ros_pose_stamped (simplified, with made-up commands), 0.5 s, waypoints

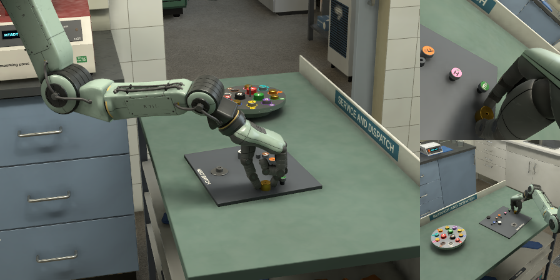R 597 -300 912, 5 -2 -100, 98 -21 5, 8, tips 19 35 149, 21 73 150, 8 52 88, -13 48 79. Base. Camera 75 -1654 1640, 25 88 -39, 96 -29 -3
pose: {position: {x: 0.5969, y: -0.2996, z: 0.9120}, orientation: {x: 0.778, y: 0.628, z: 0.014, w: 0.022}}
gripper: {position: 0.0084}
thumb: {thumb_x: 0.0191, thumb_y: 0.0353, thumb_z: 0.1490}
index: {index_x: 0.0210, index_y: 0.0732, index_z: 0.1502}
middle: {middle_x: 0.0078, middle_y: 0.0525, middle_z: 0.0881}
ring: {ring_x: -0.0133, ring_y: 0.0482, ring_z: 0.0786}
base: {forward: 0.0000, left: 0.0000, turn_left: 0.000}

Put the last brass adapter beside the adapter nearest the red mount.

pose: {position: {x: 0.6026, y: -0.2710, z: 0.9597}, orientation: {x: 0.778, y: 0.628, z: 0.014, w: 0.022}}
gripper: {position: 0.0000}
thumb: {thumb_x: 0.0213, thumb_y: 0.0498, thumb_z: 0.1447}
index: {index_x: 0.0228, index_y: 0.0609, index_z: 0.1469}
middle: {middle_x: 0.0081, middle_y: 0.0526, middle_z: 0.0802}
ring: {ring_x: -0.0133, ring_y: 0.0482, ring_z: 0.0716}
